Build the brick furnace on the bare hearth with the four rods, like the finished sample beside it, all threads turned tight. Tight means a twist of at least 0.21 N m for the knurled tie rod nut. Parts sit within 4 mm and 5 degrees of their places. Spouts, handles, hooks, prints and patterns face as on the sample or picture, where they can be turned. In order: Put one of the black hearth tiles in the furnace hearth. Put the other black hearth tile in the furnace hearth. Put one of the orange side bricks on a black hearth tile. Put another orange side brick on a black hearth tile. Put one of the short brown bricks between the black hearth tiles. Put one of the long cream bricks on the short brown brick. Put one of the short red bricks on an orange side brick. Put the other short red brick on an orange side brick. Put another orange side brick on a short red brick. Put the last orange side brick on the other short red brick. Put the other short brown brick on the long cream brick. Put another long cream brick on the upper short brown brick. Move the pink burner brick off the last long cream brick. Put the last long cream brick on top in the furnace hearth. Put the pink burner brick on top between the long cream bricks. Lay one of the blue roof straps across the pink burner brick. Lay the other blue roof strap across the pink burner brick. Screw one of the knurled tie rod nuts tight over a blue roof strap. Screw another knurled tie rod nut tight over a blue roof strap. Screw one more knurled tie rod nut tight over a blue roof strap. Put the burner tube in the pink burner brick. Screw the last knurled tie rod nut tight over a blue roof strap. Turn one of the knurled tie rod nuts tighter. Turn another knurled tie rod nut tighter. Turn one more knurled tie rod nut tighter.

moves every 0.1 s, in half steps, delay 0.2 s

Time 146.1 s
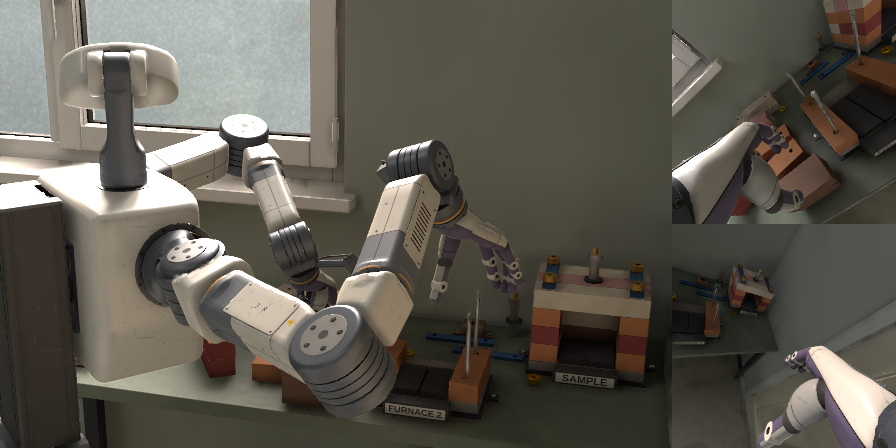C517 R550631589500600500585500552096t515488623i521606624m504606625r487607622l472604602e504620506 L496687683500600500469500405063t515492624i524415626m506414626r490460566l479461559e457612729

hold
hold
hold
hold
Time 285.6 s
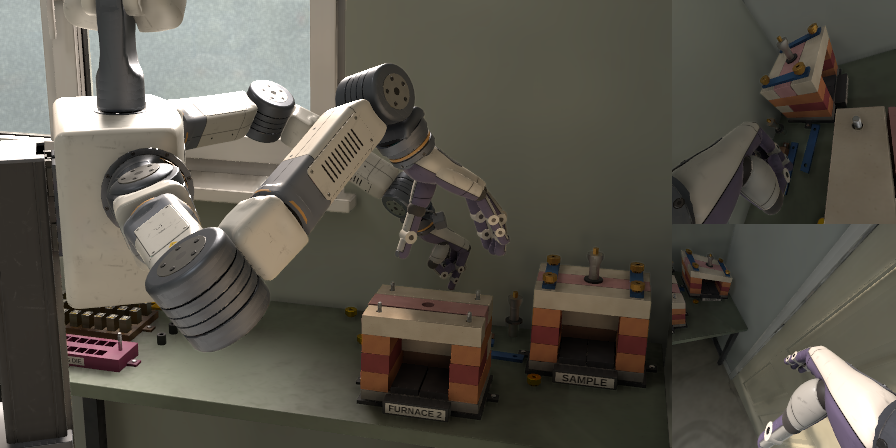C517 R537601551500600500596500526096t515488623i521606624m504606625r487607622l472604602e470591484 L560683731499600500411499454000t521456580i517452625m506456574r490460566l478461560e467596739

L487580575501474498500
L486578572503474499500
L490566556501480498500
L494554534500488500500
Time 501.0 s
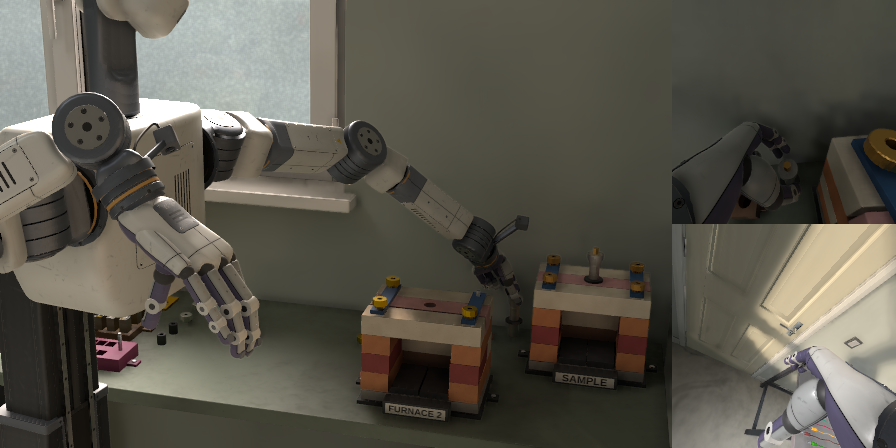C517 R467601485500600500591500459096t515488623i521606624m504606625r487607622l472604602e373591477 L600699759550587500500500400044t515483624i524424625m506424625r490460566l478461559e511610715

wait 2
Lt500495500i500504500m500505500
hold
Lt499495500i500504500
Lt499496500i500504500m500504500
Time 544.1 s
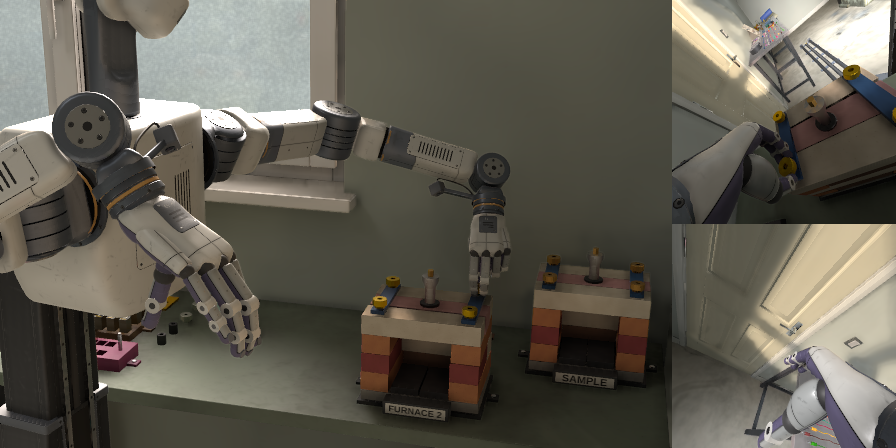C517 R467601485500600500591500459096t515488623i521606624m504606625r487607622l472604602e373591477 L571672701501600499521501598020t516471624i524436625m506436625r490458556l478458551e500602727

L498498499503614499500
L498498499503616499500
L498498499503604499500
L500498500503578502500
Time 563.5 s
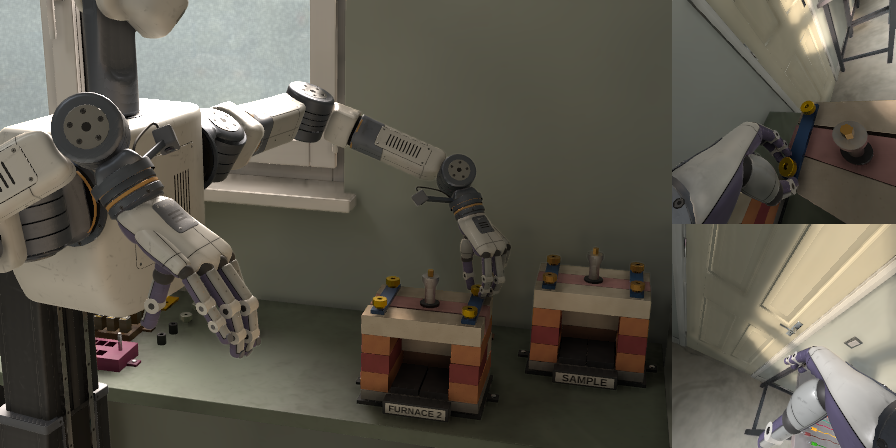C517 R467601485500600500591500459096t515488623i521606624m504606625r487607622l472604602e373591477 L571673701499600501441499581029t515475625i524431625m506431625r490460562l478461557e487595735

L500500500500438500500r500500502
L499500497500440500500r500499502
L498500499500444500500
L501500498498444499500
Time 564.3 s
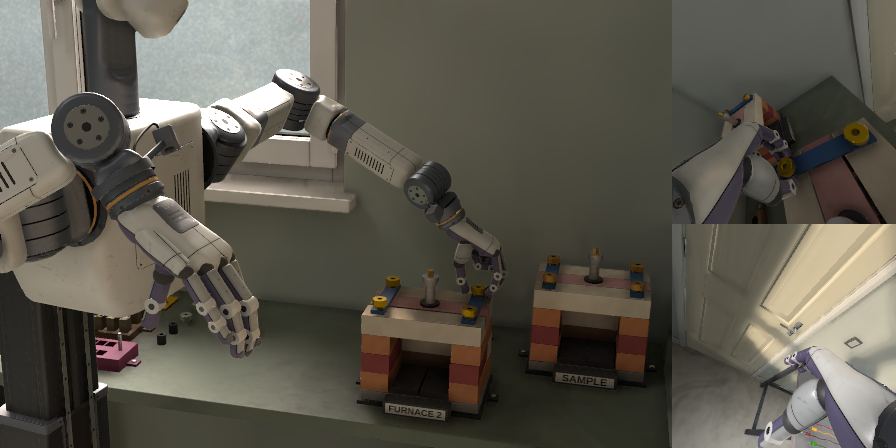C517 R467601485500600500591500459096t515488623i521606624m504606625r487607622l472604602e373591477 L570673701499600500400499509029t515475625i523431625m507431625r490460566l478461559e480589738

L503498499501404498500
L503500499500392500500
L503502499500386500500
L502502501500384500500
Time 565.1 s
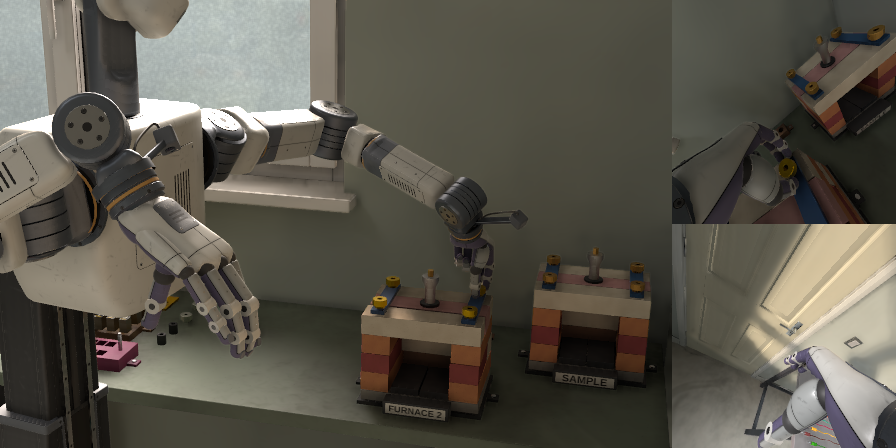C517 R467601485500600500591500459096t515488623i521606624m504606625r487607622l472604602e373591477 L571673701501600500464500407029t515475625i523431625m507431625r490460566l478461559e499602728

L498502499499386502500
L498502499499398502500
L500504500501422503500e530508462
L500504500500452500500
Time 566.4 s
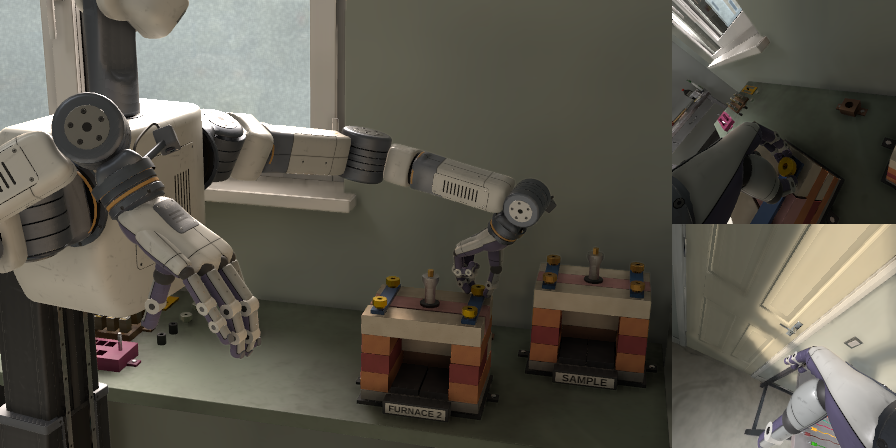C517 R467601485500600500591500459096t515488623i521606624m504606625r487607622l472604602e373591477 L571673701500600500572500431023t515473625i524434625m507434626r490460566l478461559e515610711

Lt502475492i499510497m499511495r500500497l501500498
Lt504464485i498516494m499517492
Lt504464484r500500497l501499497
Li497517494m499517493r500500497
Ll500500498
Lr500500497l500500498
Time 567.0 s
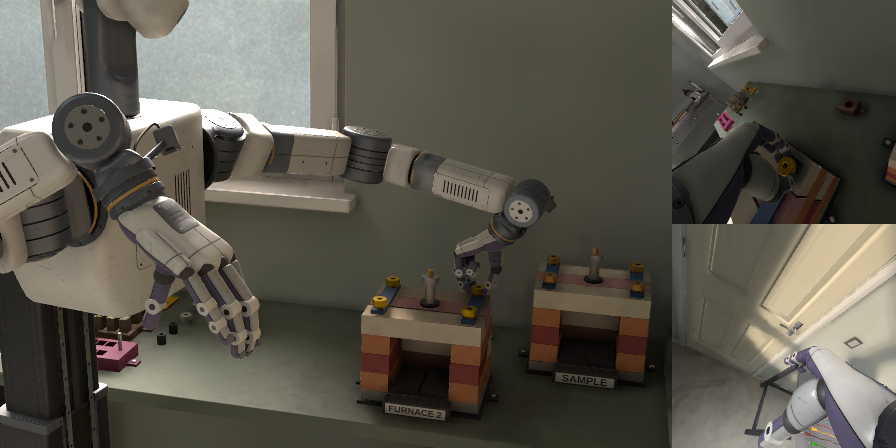C517 R467601485500600500591500459096t515488623i521606624m504606625r487607622l472604602e373591477 L571673700500600500572500431019t515470624i525436625m506436625r491460563l479461557e515610711

Ll500500498
Lr499500497l500499498
L499500502500502500500
L499500502500504500500r500499498l500499498
L499500502500516500500
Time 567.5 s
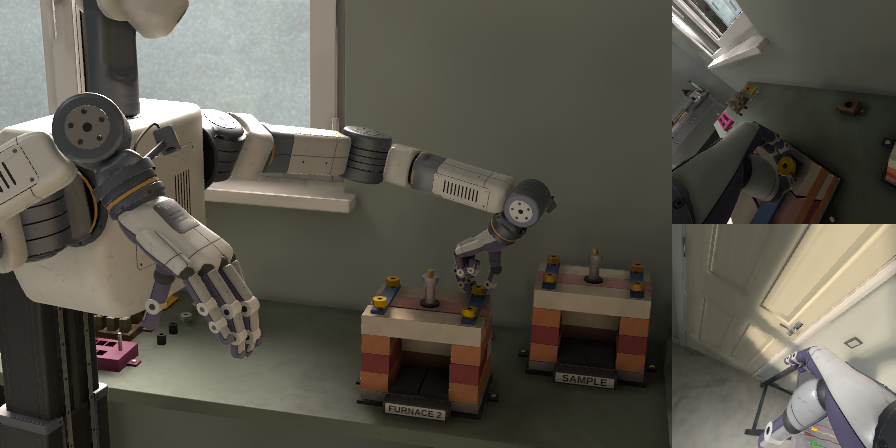C517 R467601485500600500591500459096t515488623i521606624m504606625r487607622l472604602e373591477 L571673701500600500572500431018t515470624i524436625m505437625r490460559l479460553e515610711

L499500502500532500500
L499500502500560500500t503466485r499499499l500499499
L499500502500590500500
L499500502500608500500e455466554
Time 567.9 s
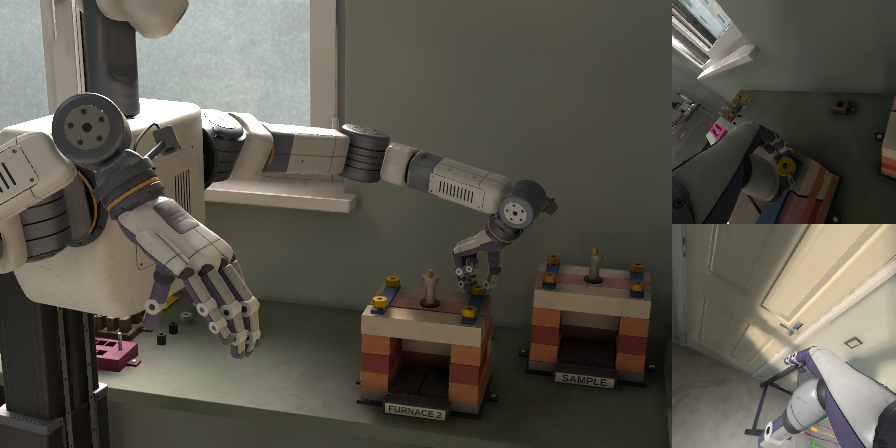C517 R467601485500600500591500459096t515488623i521606624m504606625r487607622l472604602e373591477 L571673701500600500564500424018t515470624i524436625m505437625r491459557l478459552e514610712

L499500502500616500500i497518493r500498499
L501500503500614500500
L501500503500614500500
L501500503500614500500
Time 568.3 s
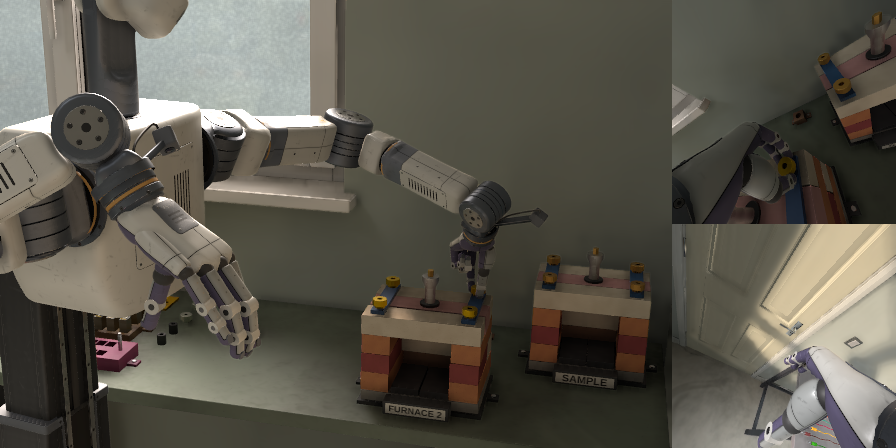C517 R467601484500600500591500459096t515488623i521606624m504606625r487607622l472604602e373591477 L571673700500600500492500400018t515470624i524436625m505437625r490458556l478458551e506605721

L501500503498616499500
L501500503498616499500
L502500501498614499500
L502500501500602500500
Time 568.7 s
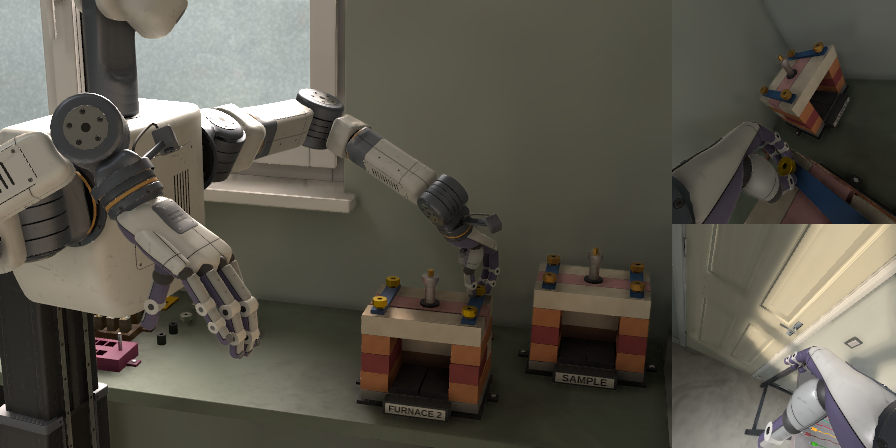C517 R467601485500600500591500459096t515488623i521606624m504606625r487607622l472604602e373591477 L571673701499600500424500435018t515470624i524436625m505437625r490457556l478458551e492598732

L502500501500586500500
L502500501498578499500
L502500501498570499500
L502500501498562499500
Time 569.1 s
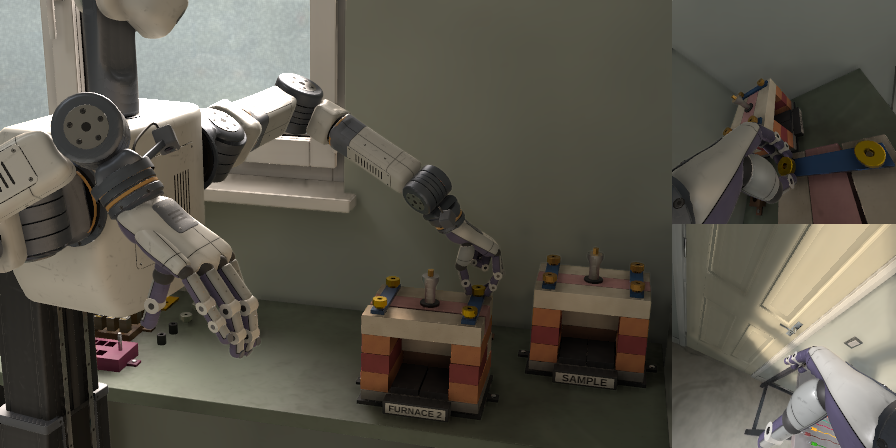C517 R467601485500600500591500459096t515488623i521606624m504606625r487607622l472604602e373591477 L571673701499600501401499490018t515470624i524436625m505437625r490457556l478458551e481591738

L503500499498558499500
L503500499500556500500
L501500498500558500500
L501500498500562500500t501465484m501515493
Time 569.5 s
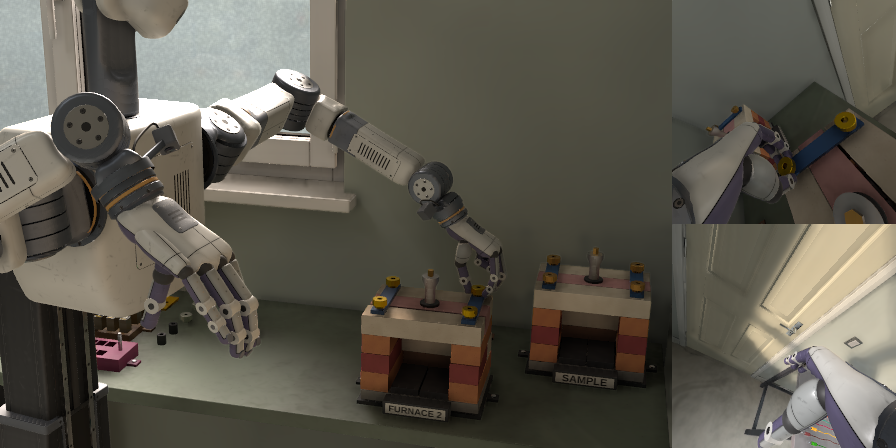C517 R467601485500600500591500459096t515488623i521606624m504606625r487607622l472604602e373591477 L571673701500600500408500538018t515470624i524436625m505437625r490457556l478458551e480590738

L501500498500564500500
L501500498498568499500
L501500498498584499500
L501500498500596500500
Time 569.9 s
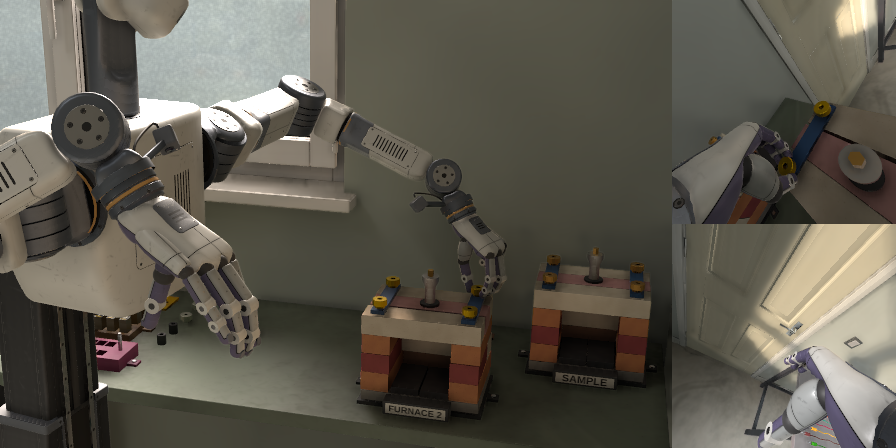C517 R467601485500600500591500459096t515488623i521606624m504606625r487607622l472604602e373591477 L571673701500600501431499572018t516470624i524436625m506437625r490457556l478458551e483592737

L501500496500584500500
L496500495500564500500
L495498497500536500500i497520492m500512494
hold
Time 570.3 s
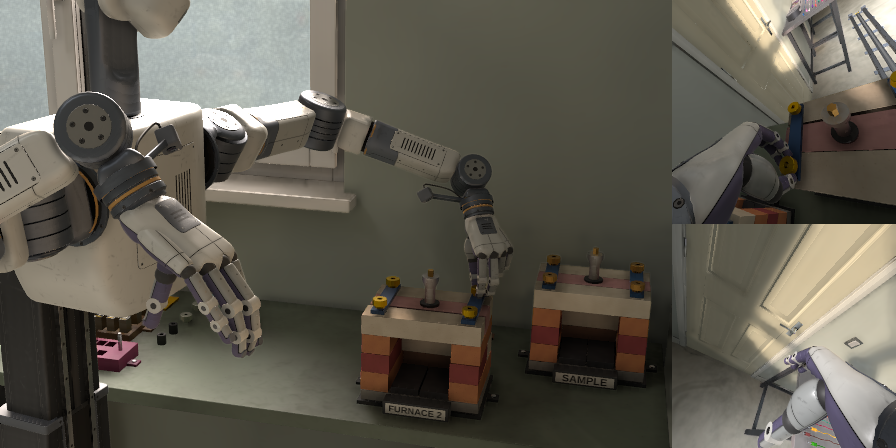C517 R467601485500600500591500459096t515488623i521606624m504606625r487607622l472604602e373591477 L572673701500600500479500598018t515470624i523435625m506439624r490457556l478458551e493598732

hold
hold
L495498497502516501500t500466485i498520493
L495498497502532501500e524504482
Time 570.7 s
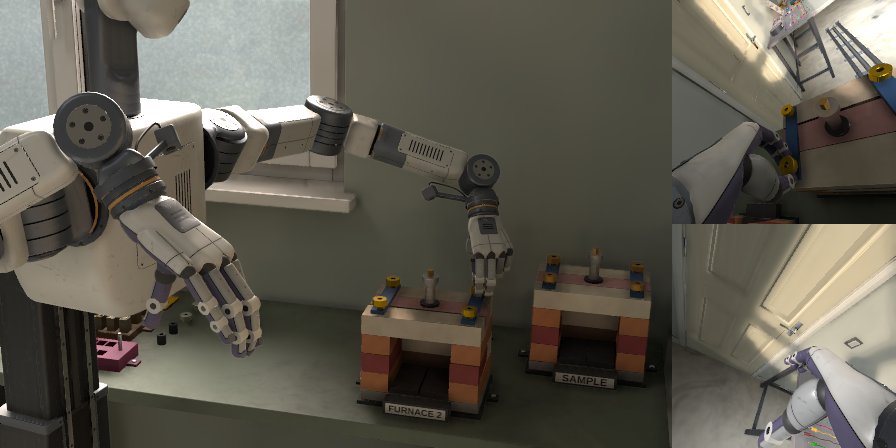C517 R467601485500600500591500459096t515488623i521606624m504606625r487607622l472604602e373591477 L572673701500600499490501599018t516470624i522435625m506439624r490457556l478458551e496600730

L495500497500542500500
L495498497500540500500
L494500498502526501500
L494500498502512501500
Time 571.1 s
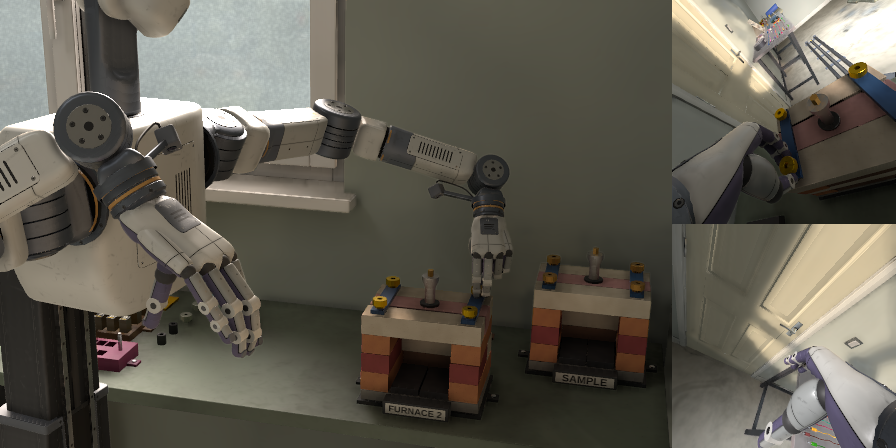C517 R467601485500600500591500459096t515488623i521606624m504606625r487607622l472604602e373591477 L572673701500600499510501600018t516470624i522434625m506439624r490457556l478458551e500601727

Lt498465485m500512495
hold
hold
L497500498502516501500t497465484
L497500498503532499500
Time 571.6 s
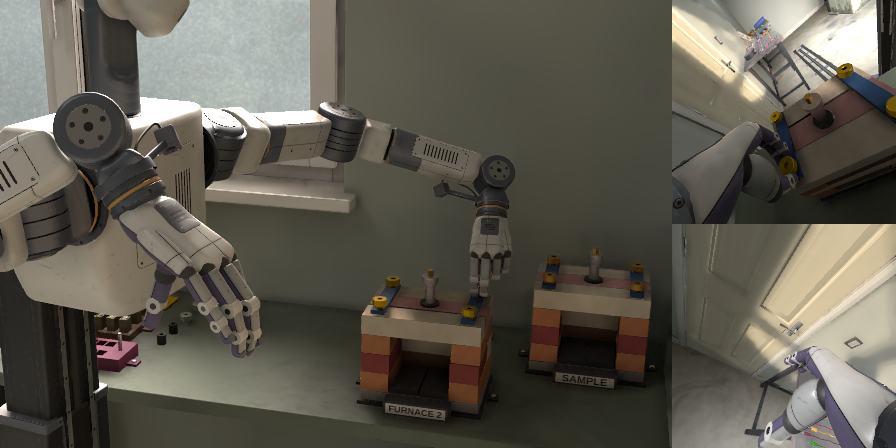C517 R467601485500600500591500459096t515488623i521606624m504606625r487607622l472604602e373591477 L571673701500600499518501598018t517470624i522435625m506438625r490457556l478458551e502602725

L497500498503542499500
L497500498500540500500
L496500499500526500500t494465484
L496500499502512501500
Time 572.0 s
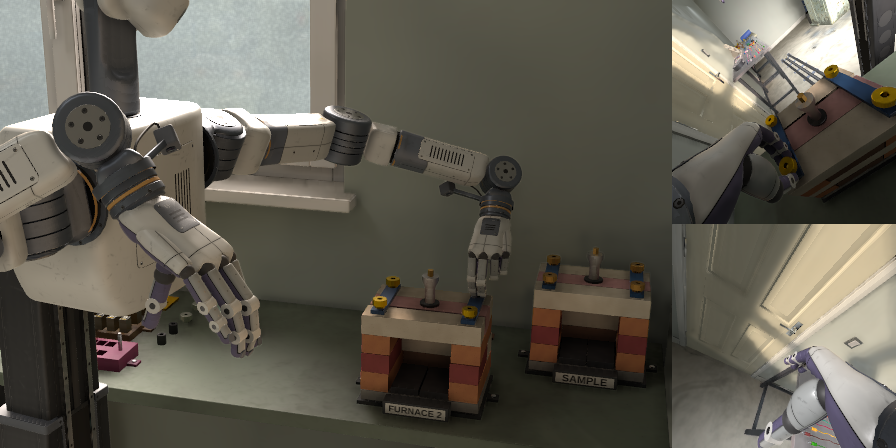C517 R467601485500600500591500459096t515488623i521606624m504606625r487607622l472604602e373591477 L571673701501600500533500594018t518470624i522435625m505439625r490457556l478458551e506604722

hold
Lt490465484m501510495
hold
L496500499502510501500
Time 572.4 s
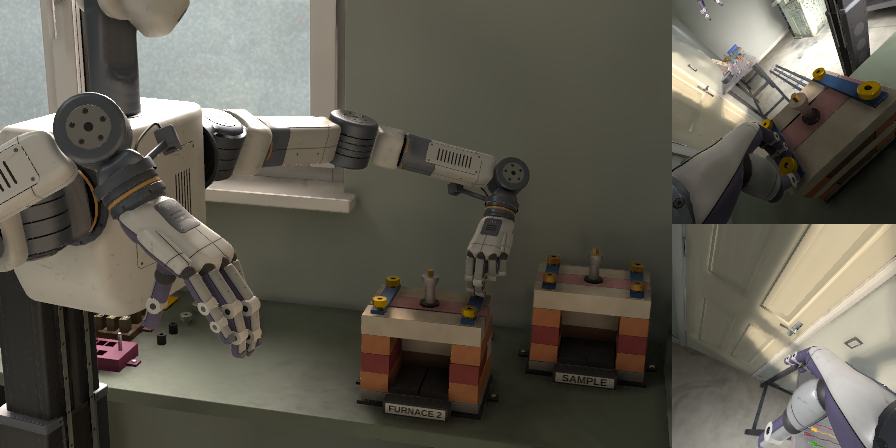C517 R467601485500600500591500459096t515488623i521606624m504606625r487607622l472604602e373591477 L571673701500600499543501590018t520470624i522435625m505440624r490457556l478458551e508605719

L496500499502520501500
L496500499503530499500t489465483i499519493
L494500501501532498500
L493500503502528501500t498467485m500509496
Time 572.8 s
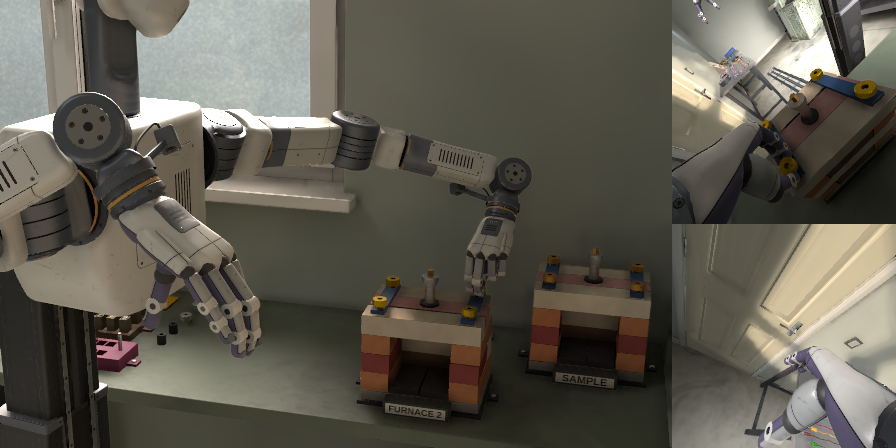C517 R467601485500600500591500459096t515488623i521606624m504606625r487607622l472604602e373591477 L571673701500600499548501588018t520470624i522435625m506439624r490457556l478458551e509605718

Lt515483493i498516494m499511495
Lt514489497i499515495m498513494
Lt513489496m498514494
Lt512488495i498516494m497516493
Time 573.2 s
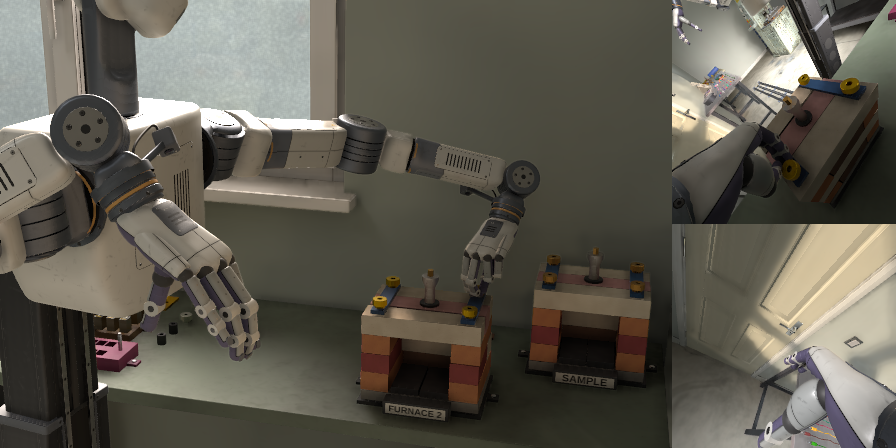C517 R467601484500600500591500459096t515488623i521606624m504606625r487607622l472604602e373591477 L571673699500600499562501578000t504446614i522441624m508441623r490457556l478458551e512606715

Li497516494
Lt510498500i498510496m498510495r500501502l501501501
Lt508515506i500497500m501498499r500501504l501501503
Lt507529508i501489501m502489500r500502508l501503506
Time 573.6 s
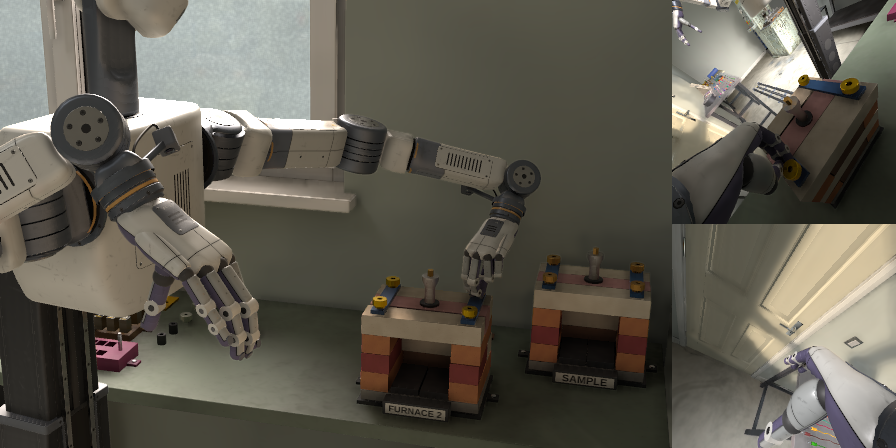C517 R467601484500600500591500459096t515488623i521606624m504606625r487607622l472604602e373591477 L571673699500600498562501578000t506446616i523441625m506441625r490457556l478458551e512606715

Lt507531508i501488501m501489500r500501505l501502507
Lt508536509
Lt510537507r500500502l500500502
Lt512538507r500500502l500500501
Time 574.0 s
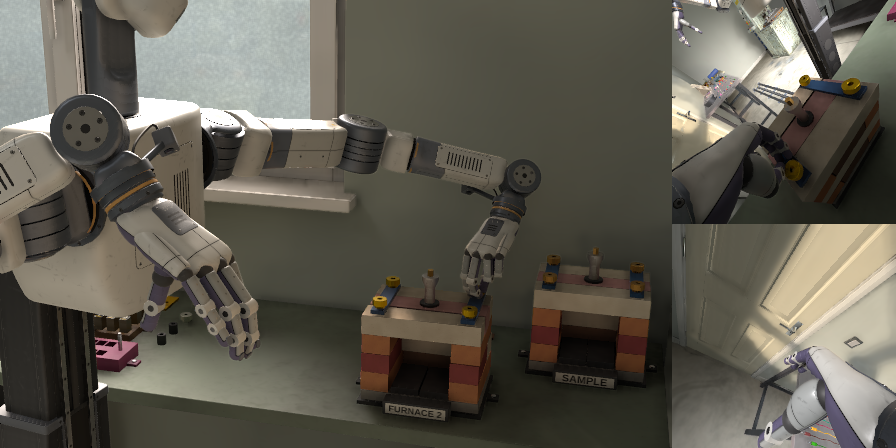C517 R467601484500600500591500459096t515488623i521606624m504606625r487607622l472604602e373591477 L571672698500600498563502578005t507452617i524432625m506433625r490459563l479461557e513606715

Lt517527502r500500502
Lt503500501i500501500
Lt497487500r500501501
L498498496t495485500r500501501
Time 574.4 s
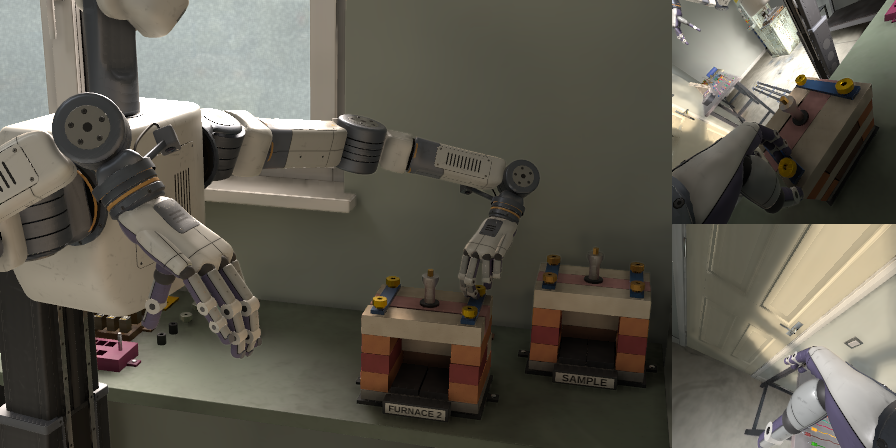C517 R467601485500600500591500459096t515488623i521606624m504606625r487607622l472604602e373591477 L571674701500600499562501578048t518492625i524429626m506430625r490459565l479461559e512606715

Lt497490499
hold
hold
hold
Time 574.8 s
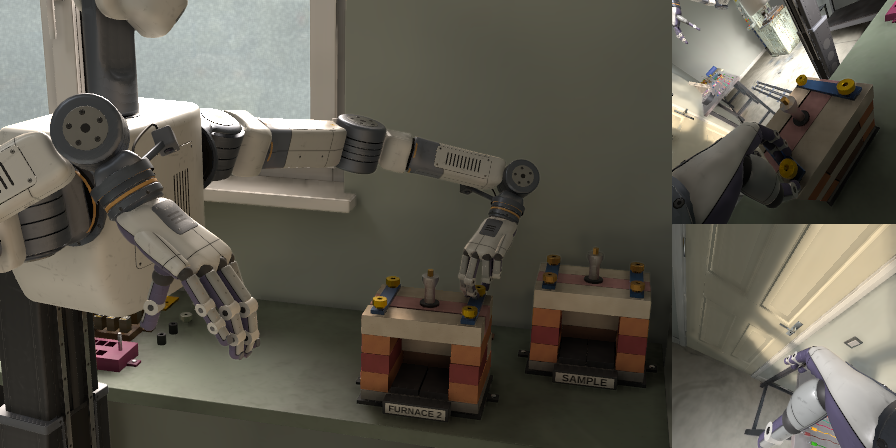C517 R467601484500600500591500459096t515488623i521606624m504606625r487607622l472604602e373591477 L571673700500600500562500578035t516479625i524430626m506429625r490460566l479461559e512606715

hold
hold
hold
hold
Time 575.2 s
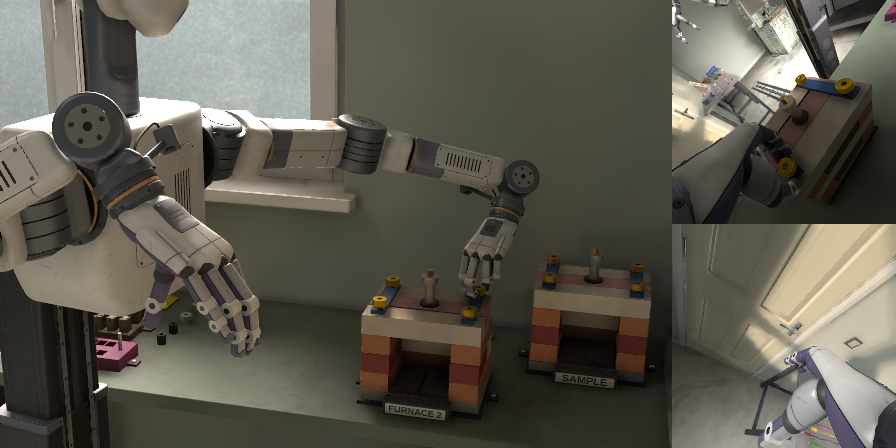C517 R467601485500600500591500459096t515488623i521606624m504606625r487607622l472604602e373591477 L571673701500600500562500578033t515477624i524430626m506429625r490460566l479461559e512606715

L500500500500494500500
L500500500500462500500e477486528
L500500500500430500500
L498500503500428500500
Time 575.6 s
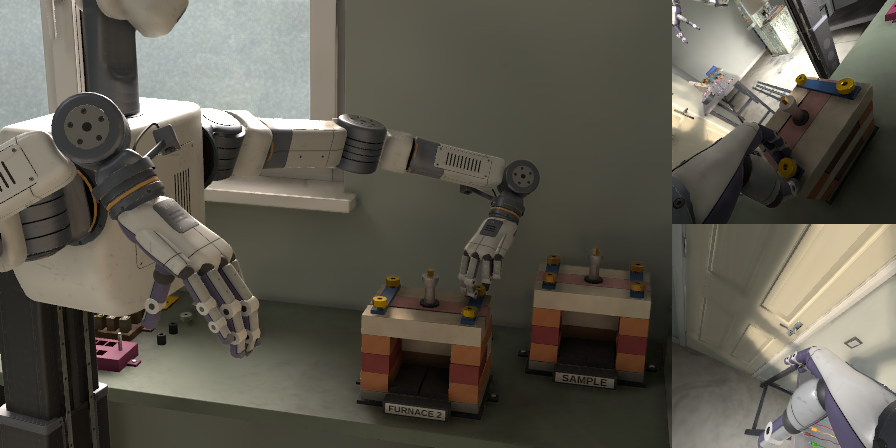C517 R467601485500600500591500459096t515488623i521606624m504606625r487607622l472604602e373591477 L571673701500600500561500579033t515477624i524430626m506429625r490460566l479461559e512606715

L497500501498446499500i499499500
L498500499498470499500
hold
hold
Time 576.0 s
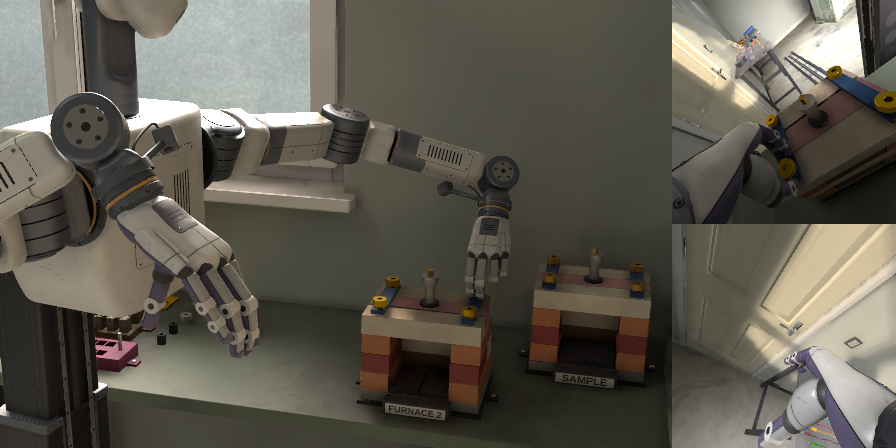C517 R467601485500600500591500459096t515488623i521606624m504606625r487607622l472604602e373591477 L571673701500600500523500597033t515477624i524430626m506429625r490460566l479461559e504603724

hold
hold
Lt500496500i500506500m500505500
L501500503
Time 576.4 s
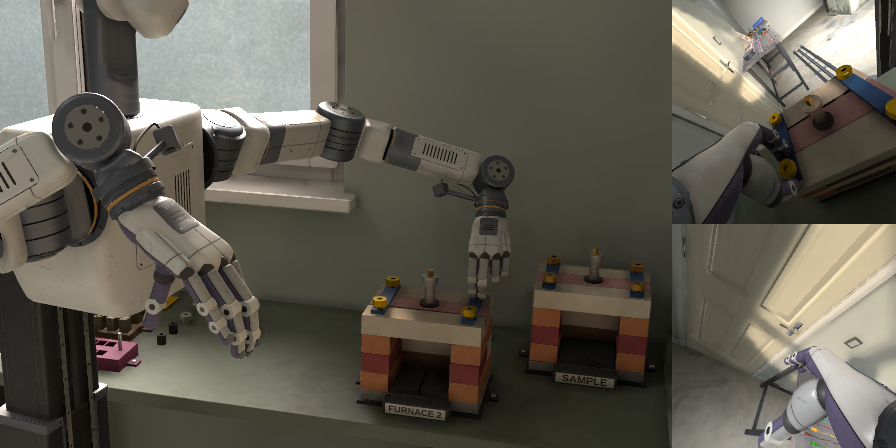C517 R467601485500600500591500459096t515488623i521606624m504606625r487607622l472604602e373591477 L571673700500600500518500598033t515477624i523429626m506429625r490460566l479461559e502602725

Lt500496500i500506500m500505500
Lt500496500i500506500m500505500
Li500506500m500505500
Lt500499500i500502500m500501500
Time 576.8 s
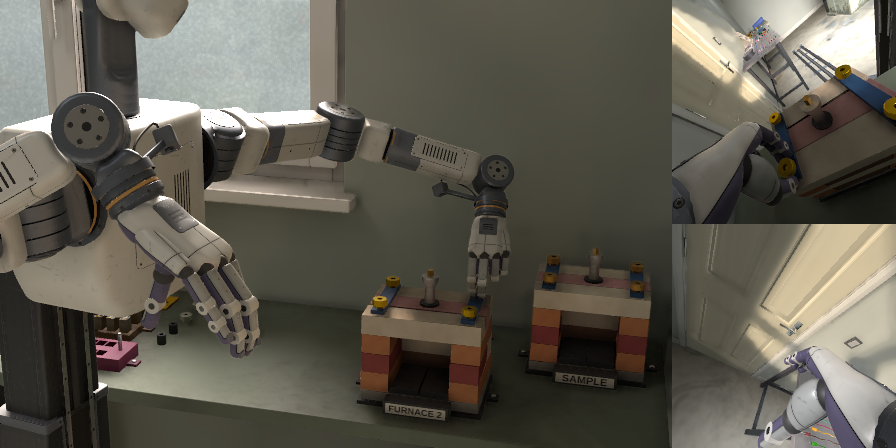C517 R467601485500600500591500459096t515488623i521606624m504606625r487607622l472604602e373591477 L571673701500600500518500598024t515474624i523435626m506434625r490460566l479461559e502602725

Lt501486496i499507497m500505497r500500499l500500499
Lt502472490i498513495m499511494r500500497l500500497
Lt504464485i497518493m499516493l501500497
Lt504466485m499515493r500500497
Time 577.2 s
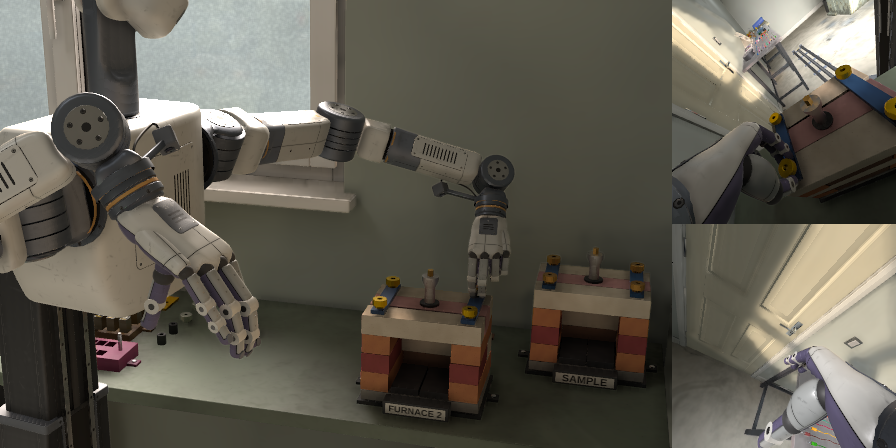C517 R467601485500600500591500459096t515488623i521606624m504606625r487607622l472604602e373591477 L571673701500600500518500598021t515472624i524437626m506436625r490460565l479461559e502602725

Lt504466485i497519493m500516493r500500497l501499498
Ll501500498
Lr500500497l500500498
Lr500500497l500500498
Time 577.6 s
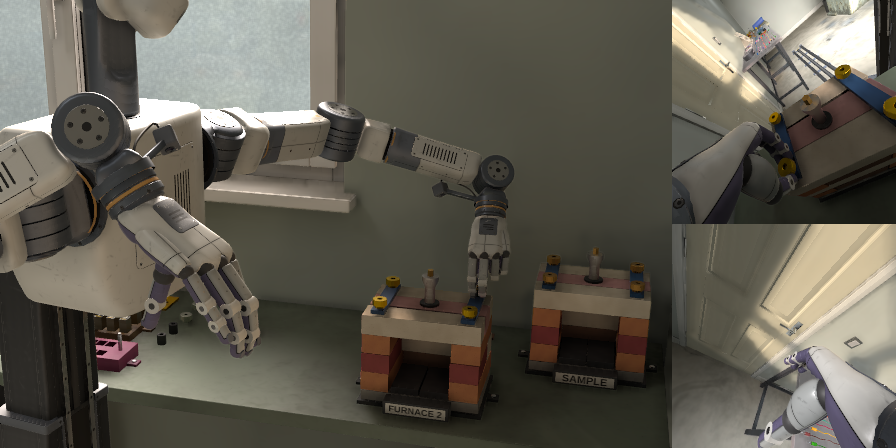C517 R467601485500600500591500459096t515488623i521606624m504606625r487607622l472604602e373591477 L571673701500600500518500598019t515471624i523437625m506437625r490460561l479460556e502602725

hold
Lr500499498l500499498
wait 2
L498500499500516500500r499499499l500499499
L498500499500544500500
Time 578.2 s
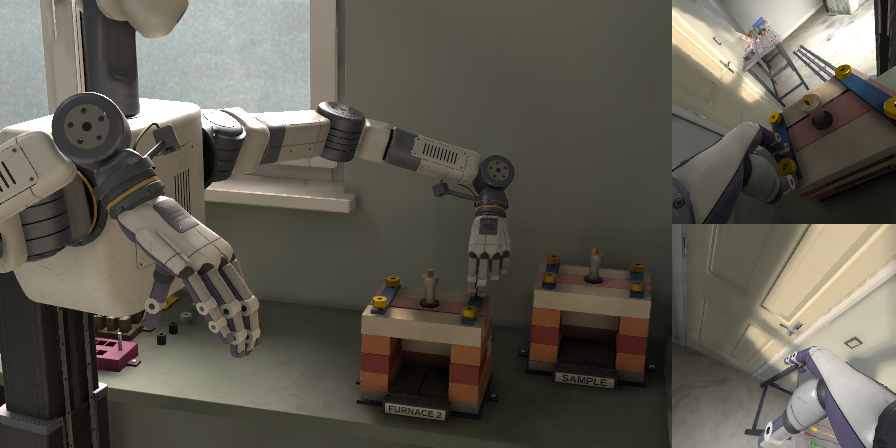C517 R467601485500600500591500459096t515488623i521606624m504606625r487607622l472604602e373591477 L571673701500600500518500598019t516471624i523437626m507437625r490459558l479460552e502602725

L500500500500562500500
L498500499502558501500t501466485r500499499l500499499
L497500501502540501500
Lt495466485i498520492m499513494r500498499
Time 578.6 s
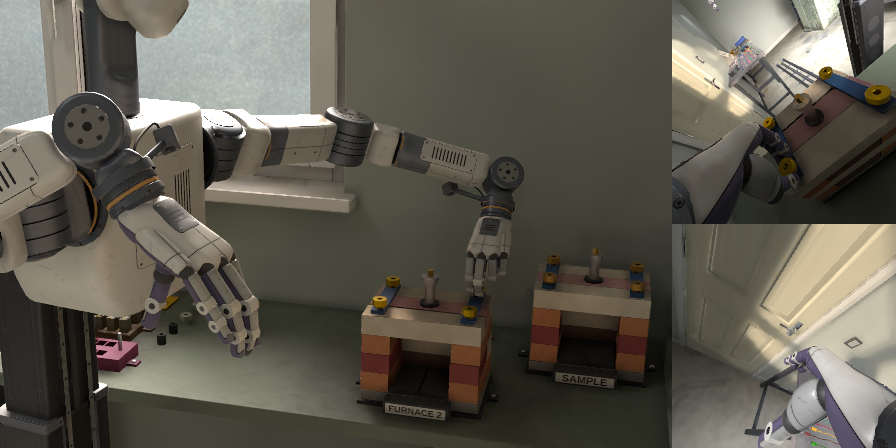C517 R467601485500600500591500459096t515488623i521606624m504606625r487607622l472604602e373591477 L571673701500600499541501591018t520471624i523437626m506438624r490459557l478459552e507604720

L496500502500506500500
Lt492466485m500512495
hold
L499500502500504500500
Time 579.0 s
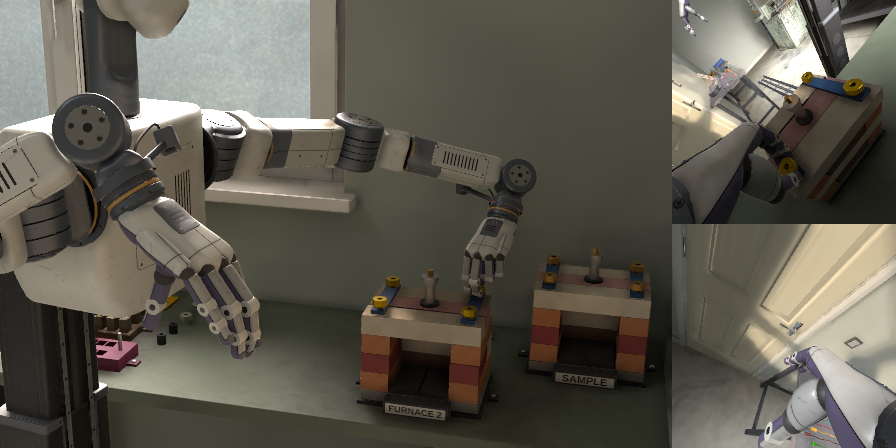C517 R467601485500600500591500459096t515488623i521606624m504606625r487607622l472604602e373591477 L571673700500600500556500583017t523471624i524437626m505440624r490457556l478458551e511606717

L500500500500514500500t493467485i497517493m500515492
L501500498500524500500
L501500498500528500500
L501500498500528500500
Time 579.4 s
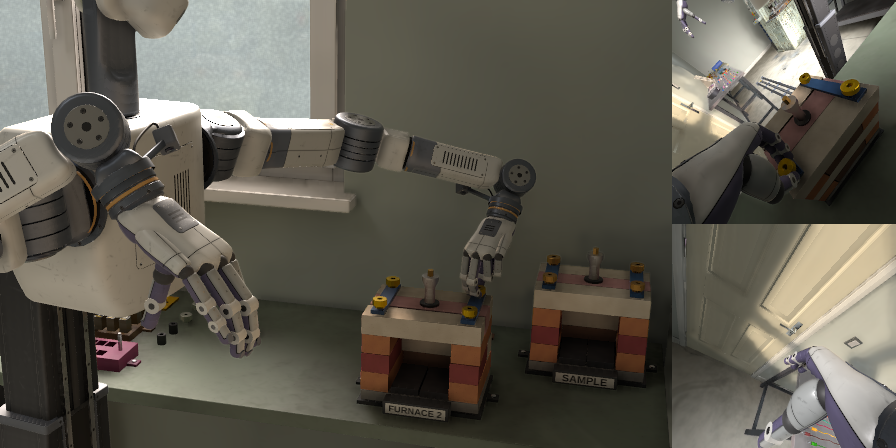C517 R467601485500600500591500459096t515488623i521606624m504606625r487607622l472604602e373591477 L571673701500600499559500581017t520470624i524439625m506438625r490457556l478458551e511606716

L501500498500520500500
Lt490467485i497516494m500515493
hold
hold
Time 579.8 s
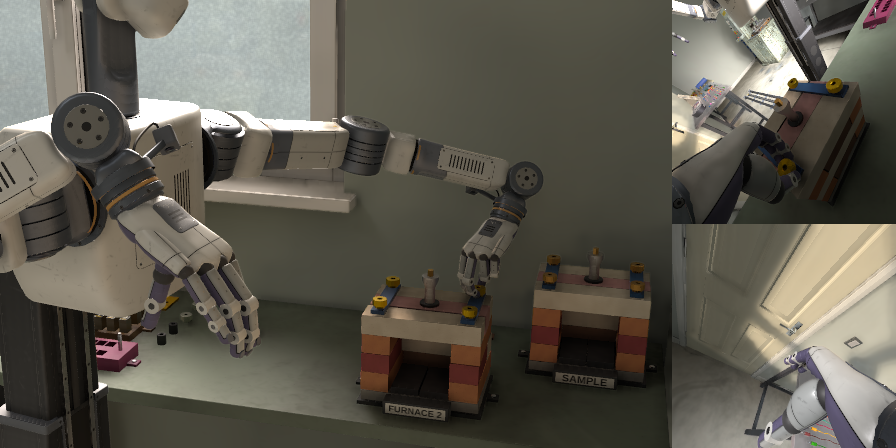C517 R467601485500600500591500459096t515488623i521606624m504606625r487607622l472604602e373591477 L571673701500600499571501570016t522470624i525439625m506438624r490457556l478458551e514606713

L501500498500510500500t488467485
L501500498500518500500e510494488
L501500498500522500500
L504498498500522500500t487467485i496513495
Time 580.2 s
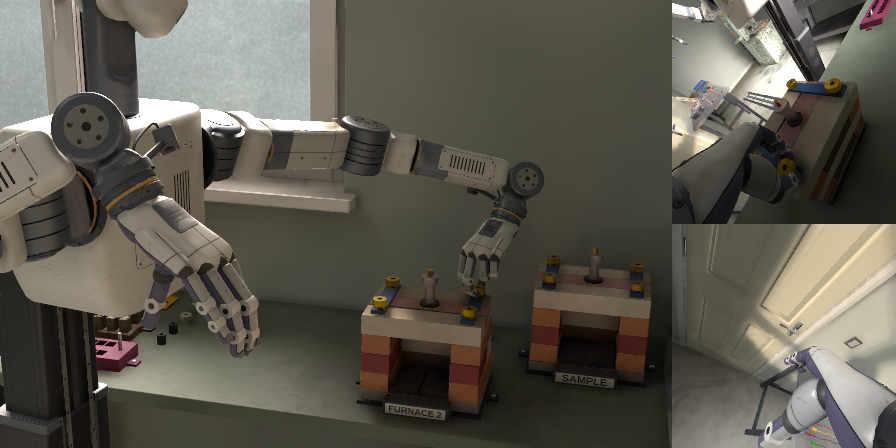C517 R467601485500600500591500459096t515488623i521606624m504606625r487607622l472604602e373591477 L571673701500600499573500569016t522470624i525439625m506438625r490457556l478458551e514607713

L507500493500516500500
Lt490469485i498509496m498519491
hold
hold
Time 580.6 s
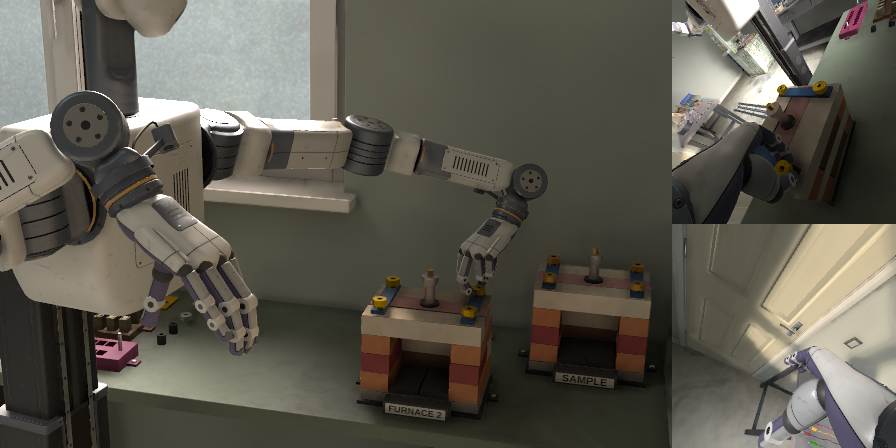C517 R467601485500600500591500459096t515488623i521606624m504606625r487607622l472604602e373591477 L570673702499600500580501560014t518468623i524443624m507435625r490457556l478458551e516606710

hold
Lt495485495i499504499m500510496
L506498487t500501500i500499500m500501500
Lt500502500i500498500m500498500
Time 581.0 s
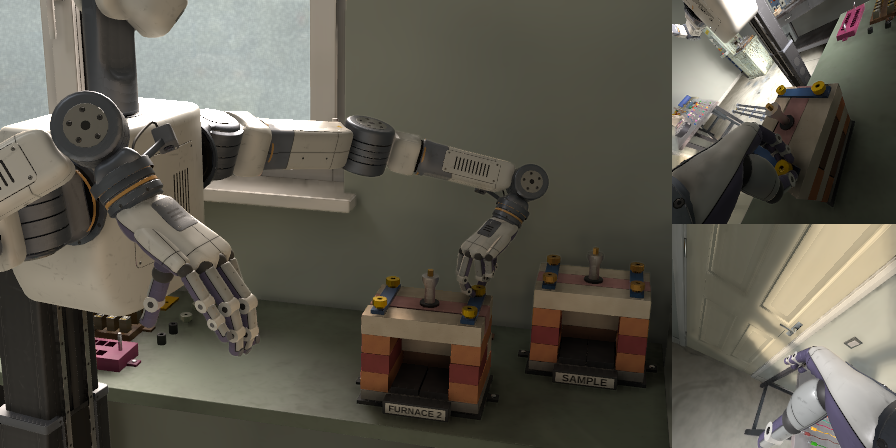C517 R467601485500600500591500459096t515488623i521606624m504606625r487607622l472604602e373591477 L570673702499600500581501559013t518468623i524444624m507435625r490457556l478458551e516606710

Lt498503500i500496500m500496500
Lt496509500i500488501m500490500r500501502l500501501
Lt494511500i500485501m500492500r500504504l501503503
Lt495510500i499486500r500501505l500501504
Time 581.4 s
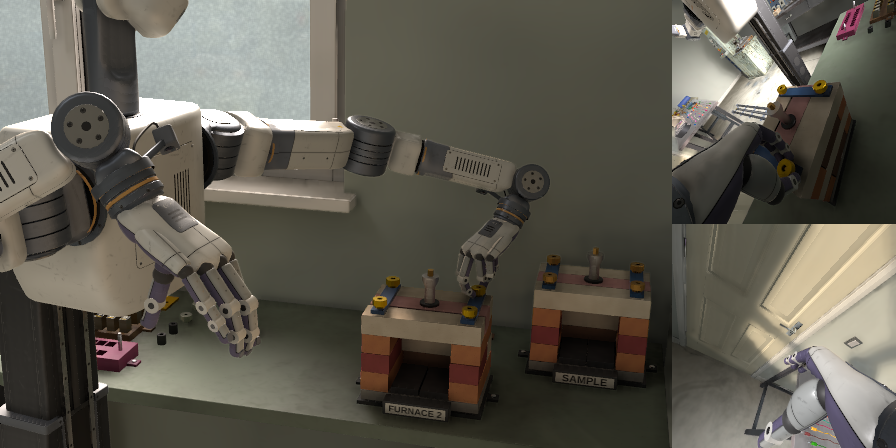C517 R467601485500600500591500459096t515488623i521606624m504606625r487607622l472604602e373591477 L570673701499600500581501558023t520473624i525438624m507432625r490457556l478458551e516606710

Lt498504500i499495500r500501503l501502504
Lt499500500r500499505l501501505
L501500503l501501504
hold
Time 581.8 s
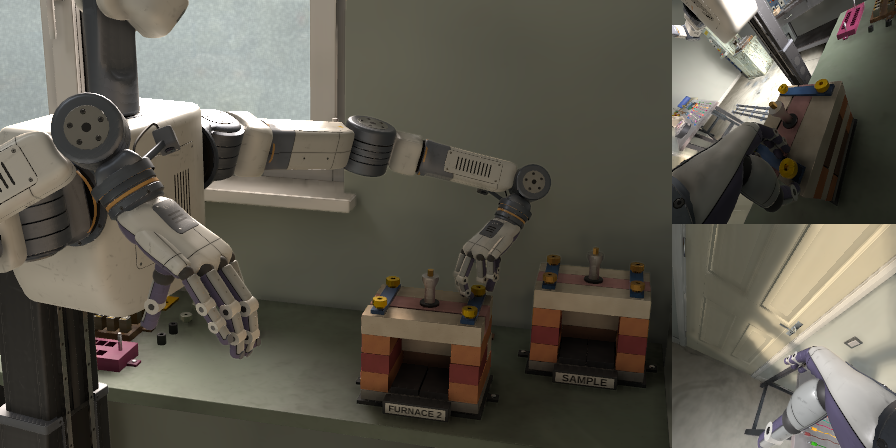C517 R467601485500600500591500459096t515488623i521606624m504606625r487607622l472604602e373591477 L571673700500600500581501558043t515483624i524424625m507425625r490459561l478461555e516606710

L500498500r500500502l500500502
L500488500
L500472500501498498500r500501501
L498464496501490498500r500501501
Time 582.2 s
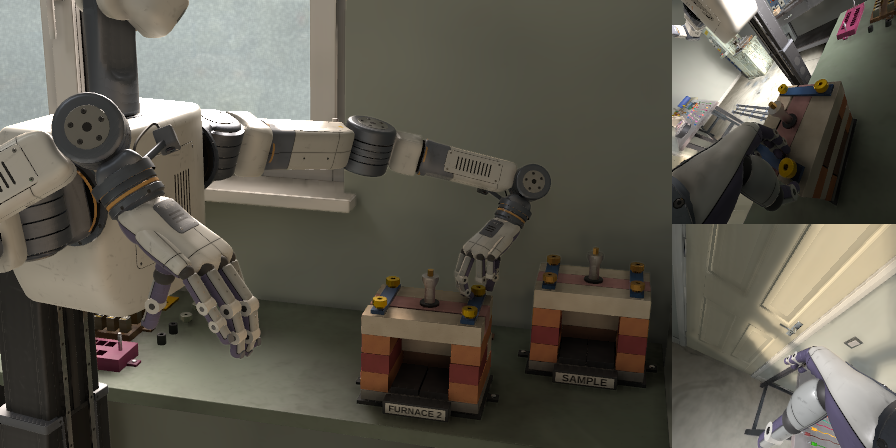C517 R467601485500600500591500459096t515488623i521606624m504606625r487607622l472604602e373591477 L571673701500600500581501558041t515481624i524425625m507425625r490459565l479461559e516606710

L497466491500480500500
L494476487499470502500
L497486483498464499500
L495494482500462500500
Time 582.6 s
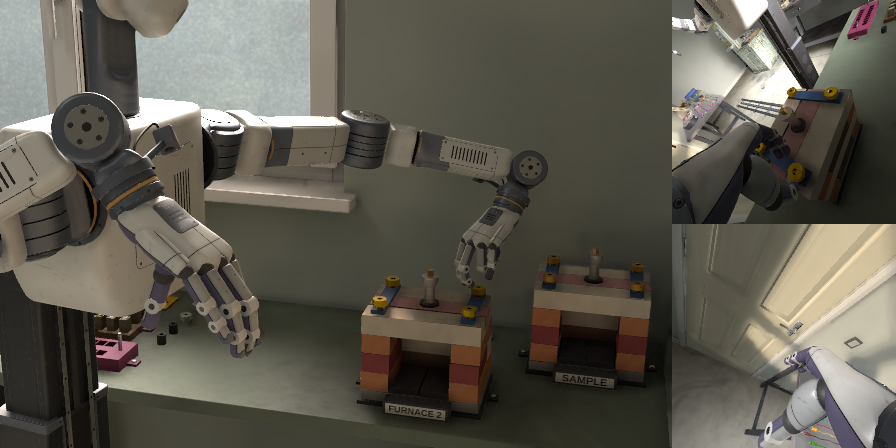C517 R467601485500600500591500459096t515488623i521606624m504606625r487607622l472604602e373591477 L570667700500600500576500565041t515481624i524425625m507425625r490460566l479461560e514603713

L495496482500460500500
L495494482500460500500
L494494484498460499500
L493496481498460499500
